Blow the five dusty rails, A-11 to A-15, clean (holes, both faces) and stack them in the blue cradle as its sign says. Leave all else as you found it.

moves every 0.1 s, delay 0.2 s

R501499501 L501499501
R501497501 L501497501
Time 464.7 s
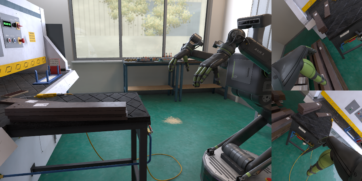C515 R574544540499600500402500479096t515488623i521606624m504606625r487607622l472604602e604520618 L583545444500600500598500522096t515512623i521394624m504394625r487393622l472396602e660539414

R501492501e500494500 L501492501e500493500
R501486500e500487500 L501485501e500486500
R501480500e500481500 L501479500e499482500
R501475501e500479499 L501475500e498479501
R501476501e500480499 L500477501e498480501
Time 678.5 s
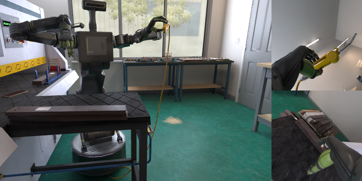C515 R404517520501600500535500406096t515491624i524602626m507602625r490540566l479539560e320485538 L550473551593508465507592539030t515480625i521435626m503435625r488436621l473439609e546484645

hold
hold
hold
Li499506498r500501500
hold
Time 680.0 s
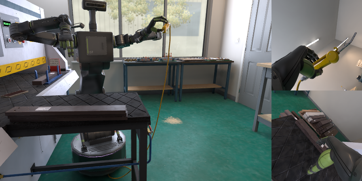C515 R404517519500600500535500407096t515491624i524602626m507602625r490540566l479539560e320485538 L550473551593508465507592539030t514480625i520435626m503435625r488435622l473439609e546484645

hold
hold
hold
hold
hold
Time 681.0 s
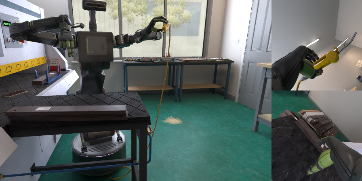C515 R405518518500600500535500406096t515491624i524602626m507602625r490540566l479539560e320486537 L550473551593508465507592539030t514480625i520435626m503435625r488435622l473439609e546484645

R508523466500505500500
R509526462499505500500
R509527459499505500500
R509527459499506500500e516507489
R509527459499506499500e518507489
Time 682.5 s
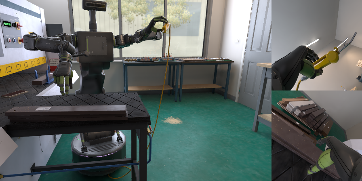C515 R419560456499600501507501400096t515491624i524602626m507602625r490540566l479539560e354502521 L550473551593508465507592539030t514480625i520435626m503435625r488435622l473439609e546485645

R503506487
R501503494499501500500
hold
hold
hold
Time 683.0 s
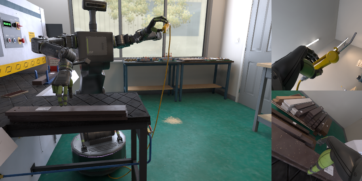C515 R421566447500600500504500400096t515491624i524602626m507602625r490540566l479539560e361505520 L550473551593508465507592539030t514480625i520435626m503435625r488435622l473439609e546485645

R498501501
R498505501
R498513502
R499519502 Lt500486498i500505499r501503499
R498521502
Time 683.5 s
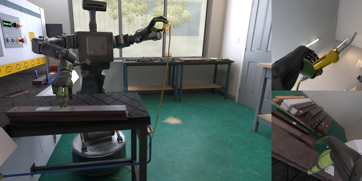C515 R421569447500600500503500400096t515491624i524602626m507602625r490540566l479539560e361506520 L550473551593508465507592539030t514480625i520435626m503435625r488435622l473439609e546485645

R498519502
R498515502
R499508502
R499503502
hold
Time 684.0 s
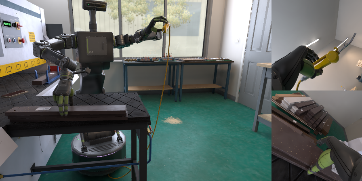C515 R420578448500600500503500400096t515491624i524602626m507602625r490540566l479539560e361511521 L550473551593508465507592540030t515480625i520435626m503435625r488436622l473439609e546485645

hold
Rt500506500i500495500m500494500
Rt500513500i500489500m500488500
Ri500489500m500488500
Rt500509500i500491500m500495500
Rt500506501i500501500r500500499l500500499
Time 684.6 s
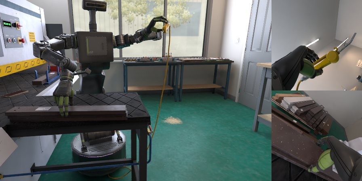C515 R421578448500600500503500400076t515501624i524592626m506592625r490540566l479539560e361511521 L550473551593508465507592539030t515480625i520435626m503435625r488436622l473439609e546485645

Rt501519501i499496501m500493499r500500497l500500497
Rt502532498i499488501m499486498
Rt502533497i499485501m499484498r500500497
Rt502535495i499481499m499480497r500500497l501501498
Ri499481499l501501498
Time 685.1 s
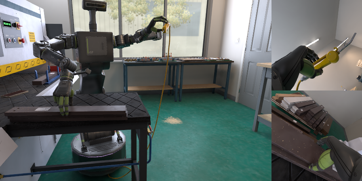C515 R421578448500600500503500400071t515505625i523591626m506591625r490540562l479540556e361511521 L550473551593508465507592539030t515480625i520435626m503435625r488436622l473439609e546485645

Rm500480497r500500497l501501498
R499499501r500500497l500500498
hold
Rr500501497l500500498 Lt500482496i500507498m501503499r500502499
Lt501472493i500512497m501506498r500503499
Lt503461486i500518494m501509496r500504499
Rr499501499l500501499 Lt503464487r500504499
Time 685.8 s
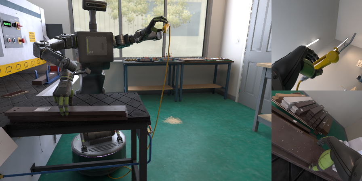C515 R420578448500600500503500400071t515505625i523591626m506591625r490541558l479541553e361511521 L550473551593508465507592539029t515479625i520435626m504435625r488436621l473439609e546485645

Li499517494m500509496r500505498l500501500
Lt506468488r500506498
Rr500502499l500501499
hold
hold
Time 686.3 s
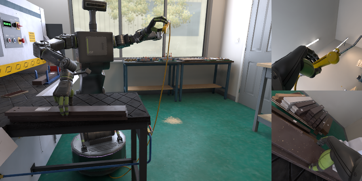C515 R421578448500600500503500400071t515505625i523590626m506591625r490542556l478542552e362511521 L550473551593508465507592540022t512473624i520437626m504437624r488437621l473440609e546485645

hold
hold
Lt507467488
hold
R499495500 L497498500
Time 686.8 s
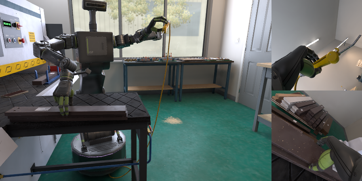C515 R421578448500600500503500400071t515505625i523590626m506591625r490543556l478542551e362511521 L550473551593508465507592540022t513473624i520437626m504437624r488437621l473440609e546485645

R499490500 L495498500500501501500
R498479500498498502500 L491497499500504503500
R495467500497497504500e494481499 L485495498500506505500
R493458500494496507500 L479494496501509507500
R491455499492494511500 L473494493502512509500
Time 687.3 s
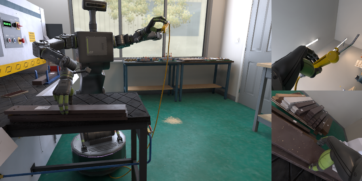C515 R420573448497600499505499400071t515505625i523590626m506591625r490543556l478542551e360507520 L548473550592511461506592540022t514474625i520437626m504437624r488438621l473440609e545484645

R490457500491493514500 L470495492502513511500
R490459501491493514500t500535495 L468494491502513512500
R493460503491492514500e497479501 L468493491502514512500e497489495
R495461504491492515500e499479501 L467493491502515512500e496489495
R498461506490492515500e500481501 L468493491502514512500e497491494
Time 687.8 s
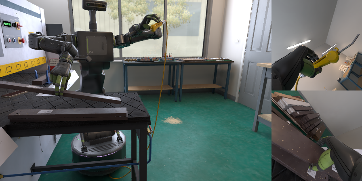C515 R415551447477596482518486403071t515504625i523590626m506590625r490543556l478542551e356496520 L533471545577529443498590543022t514474625i520437626m504437624r488438621l473440609e544480643

R500462508490492514500e500482502 L467494491502514512500e497491492
R501464509491492514500e501483502 L468494491502514512500e498492494
R502466511491492514500e502484502 L469494491502514512500e498494494
R505468514490492515500e504484502 L470494491502514512500e498495493
R507469516490493515500e505485502 L471494491501513512500e498495493
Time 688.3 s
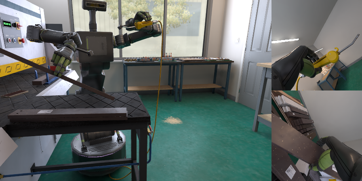C515 R414532450456581462537477410071t515504625i524590626m507590625r490543556l478542551e355487522 L515469539551546427491587549022t514474625i520437626m504437624r488438621l473440609e543475640

R509470517490493515500e506485502 L472494491501513511500e498496493
R509473519490492515500e506486502 L473495492501513510500e498498493
R510475521490492514500e507486502 L474495492501512510500e498497492
R511479523490492514500e509488502 L475495492502511510500
R512481525490492515500e511488502 L477495493502510509500
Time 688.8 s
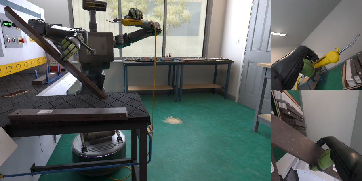C515 R418516458444558441557475422071t515504625i524590626m507590625r490543556l478542551e358479523 L499468533521556420487583555022t514474625i520437626m504437624r488438621l473440609e542473637

R513485527491492515500e512489502 L479496494501509508500
R513488528490492515500e514490502 L482496495501508507500
R513493529490492515500e516491502 L484496496501507506500
R513497530490493515500e519492502 L487496497500506505500
R513501532491493514500 L489497497500504504500t507467487i500518493m500508497
